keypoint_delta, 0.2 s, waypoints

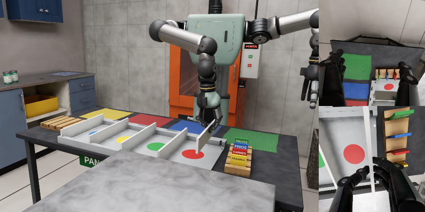R 204 326 942, 10 99 -3, 89 -10 -44, 2, tips 0 -12 144, 23 7 146, 0 7 146, -23 7 146. L 610 223 972, -1 100 0, -43 -1 -90, 126, tips 0 76 145, 23 -74 147, 0 -74 147, -23 -74 147. Base. Camera 460, 0 25 97, 100 -1 0

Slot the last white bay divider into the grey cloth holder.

R518521490504500497496501501t500530482i500481490m500483491r500482491 L499500500501500500501500500 B500500500
